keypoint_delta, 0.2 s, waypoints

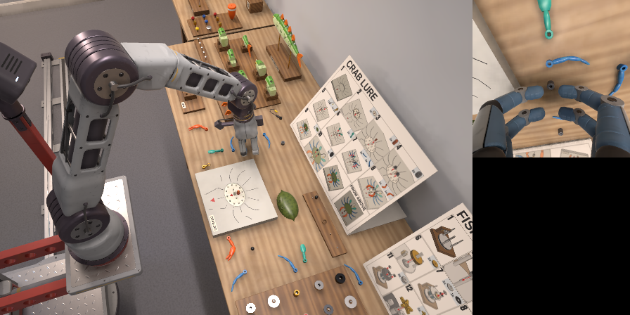R 50 909 685, 16 99 1, -5 0 100, 20, tips 18 -18 131, 18 18 131, -18 18 130, -18 -18 130. Camera 929, 1 82 58, 100 -1 0

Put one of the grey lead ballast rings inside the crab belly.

R498506500502500495502500504t500500500i500500500m500500500r500499500
